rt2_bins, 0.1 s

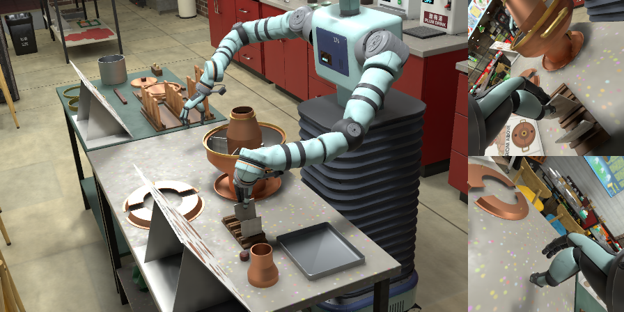R 502 -286 893, 0 0 -100, 100 0 0, 43, tips 13 11 105, 17 67 106, 4 68 105. L 555 275 854, 1 1 -100, -4 100 1, 0, tips 14 -35 104, 18 -43 104, 8 -44 105. Base. Camera 1075 1574 1687, -32 -84 -44, -92 39 -7

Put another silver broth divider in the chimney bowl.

0 128 128 128 128 128 128 119 128 128 128 128 128 128 128 128 128 128 121 137 128 128 146 255 128 128 128 128 128 128 128 128 128 128 128 128
